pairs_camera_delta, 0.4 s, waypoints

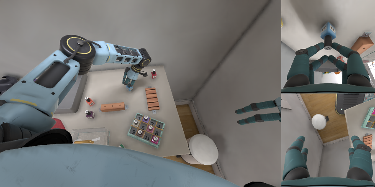R 396 88 351, 2 53 85, -97 -19 14, 112, tips 19 -66 131, 19 66 131, -19 66 131, -19 -66 131. L -93 -73 711, -48 50 72, 8 85 -53, 15, tips 19 15 131, 19 -16 131, -19 -7 127, -19 7 127. Base. Camera 645, -2 -53 -85

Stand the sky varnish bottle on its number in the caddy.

R: position x=+0 y=+0 z=+0 rotation rx=-0.1 ry=+0.0 rz=+0.0 thumb thumb_x=+0 thumb_y=+0 thumb_z=+0 index index_x=+0 index_y=+0 index_z=+0 middle middle_x=+0 middle_y=+0 middle_z=+0 ring ring_x=+0 ring_y=+0 ring_z=+0 | L: position x=+0 y=-7 z=-15 rotation rx=-0.1 ry=-0.3 rz=-0.4 grip=-15 thumb thumb_x=+0 thumb_y=-10 thumb_z=-3 index index_x=+0 index_y=+16 index_z=-6 middle middle_x=+0 middle_y=+5 middle_z=-2 ring ring_x=+0 ring_y=-5 ring_z=-2 | base forward=+0 left=+0 turn_left=+0.0
